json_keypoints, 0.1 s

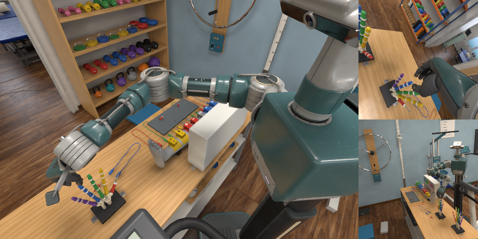R 660 -41 1040, -4 -13 -99, 98 -20 -1, 20, tips 15 30 124, 21 64 126, 4 65 126, -12 64 122, -28 67 109. Base. Camera 340 265 1577, -4 -73 -68, -100 6 -1
{"arm": {"points": [664.7, -24.8, 1158.6, 640.3, -37.0, 1040.0, 679.2, -44.9, 1039.5], "thumb": [14.8, 29.5, 124.5], "index": [21.5, 63.8, 125.6], "middle": [4.1, 64.6, 125.5], "ring": [-12.5, 64.4, 121.9], "little": [-27.5, 66.9, 108.9]}, "base": [0.0, 0.0, 0.000]}

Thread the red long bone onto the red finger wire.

{"arm": {"points": [663.8, -25.2, 1181.1, 639.4, -37.5, 1062.6, 677.9, -45.2, 1062.0], "thumb": [14.8, 29.6, 124.5], "index": [21.4, 63.9, 125.6], "middle": [4.1, 64.2, 125.5], "ring": [-12.4, 64.0, 121.9], "little": [-27.4, 66.5, 108.9]}, "base": [-0.2, -0.1, 0.000]}
